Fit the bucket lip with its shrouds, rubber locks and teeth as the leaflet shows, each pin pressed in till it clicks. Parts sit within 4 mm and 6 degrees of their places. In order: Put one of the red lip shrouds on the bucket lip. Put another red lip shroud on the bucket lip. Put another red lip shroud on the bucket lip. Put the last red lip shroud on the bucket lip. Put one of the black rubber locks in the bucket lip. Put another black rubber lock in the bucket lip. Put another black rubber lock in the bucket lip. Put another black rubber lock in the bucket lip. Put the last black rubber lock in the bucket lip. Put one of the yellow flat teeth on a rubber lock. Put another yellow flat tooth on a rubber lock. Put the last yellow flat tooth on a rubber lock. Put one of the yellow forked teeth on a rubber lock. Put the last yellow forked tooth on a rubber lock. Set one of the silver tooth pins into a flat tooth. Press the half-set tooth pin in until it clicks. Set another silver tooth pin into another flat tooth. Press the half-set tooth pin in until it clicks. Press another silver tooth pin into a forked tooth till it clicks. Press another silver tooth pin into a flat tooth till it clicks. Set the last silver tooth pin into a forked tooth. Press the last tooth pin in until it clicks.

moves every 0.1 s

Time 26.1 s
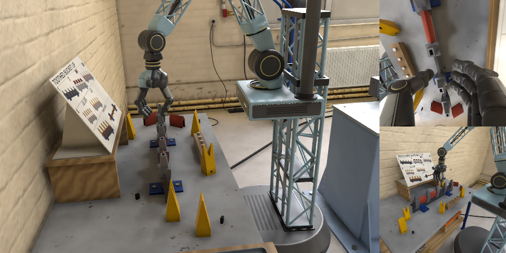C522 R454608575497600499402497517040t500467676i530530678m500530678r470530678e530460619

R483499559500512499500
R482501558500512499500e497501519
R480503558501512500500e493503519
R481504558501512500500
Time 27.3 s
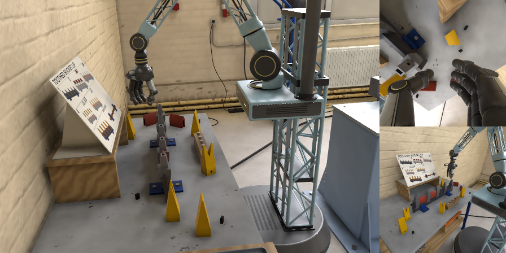C522 R435618644499600500422499563040t500467676i530530678m500530678r470530678e517467641

R503531552500512500500
R503530551500512500500
R503527545501511500500
R503523539501509500500e487513520
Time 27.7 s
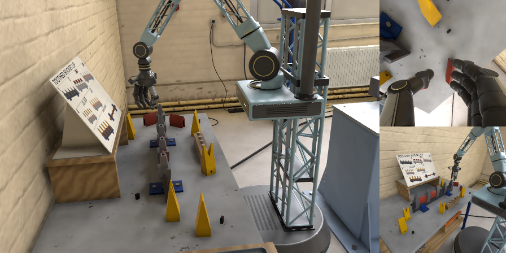C522 R436630664500600499434500575040t500467676i530530678m500530678r470530678e510473649

R502518529501507500500
R502513522501505500500
R501507511
hold
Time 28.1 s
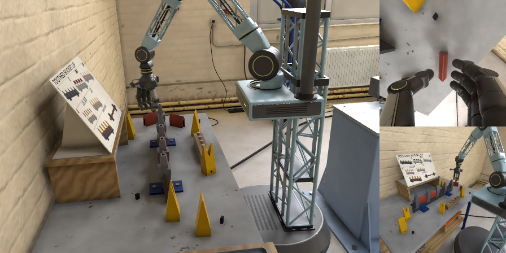C522 R437636673500600500439500580040t500467676i530530678m500530678r470530678e506476654

R500499501
hold
hold
R500508500
R500518500
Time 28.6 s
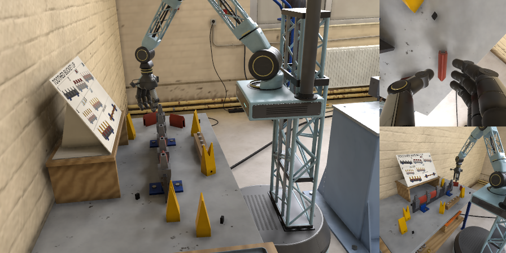C522 R437636674500600500439500579040t500467676i530530678m500530678r470530678e506477654

R500527500
R501530499
R500527499
R500521499
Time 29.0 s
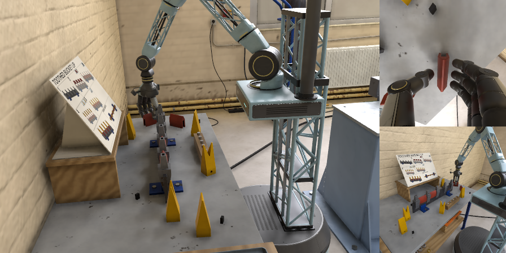C522 R437648673500600500439500579040t500467676i530530678m500530678r470530678e499483656

R500511500
hold
hold
Rt500501500i500497500m500498500r500498500
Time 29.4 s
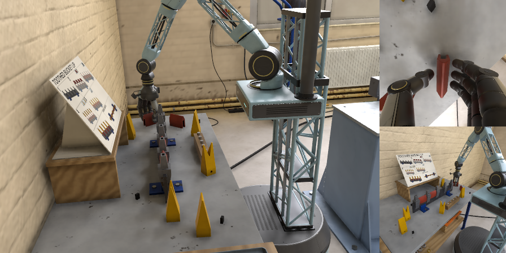C522 R437651673500600500439500579040t500467676i530530678m500530678r470530678e497484657

R500500500t500504500i500494500m500495500r500494500
Rm500495500
Rt500504501i500494500m500495500r500494500
Rt500504501i500494500m500495500r500494500
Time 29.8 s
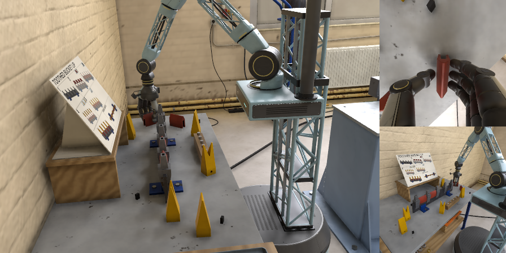C522 R437651673500600500439500579031t500471676i530523678m500525678r470524678e497484657

Rt500505500i500494500m500495500r500494500
Rt500506500i500499500m500495500r500494500
Rt500506500m500494500r500500499
Rt500505498i500496498m500497499r500496498
Rt500515494i500489496m500492497r500490496
Rt500524489i500484495m500487495r500484495
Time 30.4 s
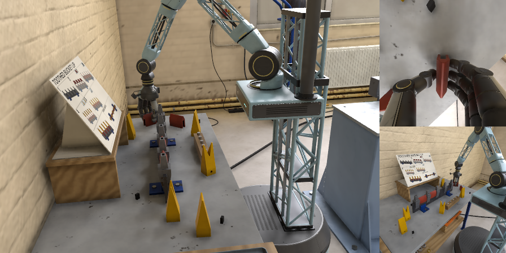C522 R437651673500600500439500579022t500476676i530520678m500520678r470520678e497484657

Rt500527487i500483494m500485494r500483494
R500498500t500527488
R500492498499499500500
R500484496499497500500t500526488
R501473491500494500500
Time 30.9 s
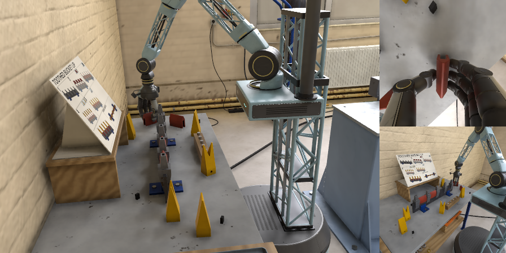C522 R437648673500600500438500578021t500476676i530520678m500520678r470520678e499483657

R501465484500490500500
R501463472500487500500
R502464463500484500500
R502465456500483500500
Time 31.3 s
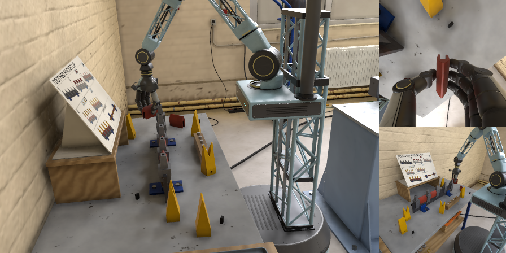C522 R438635663499600500426500567021t500476676i530520678m500520678r470520678e508475651

R502464455500483500500
R502460458500483500500
R502457462500483499500e528482487
R502454465500483499500
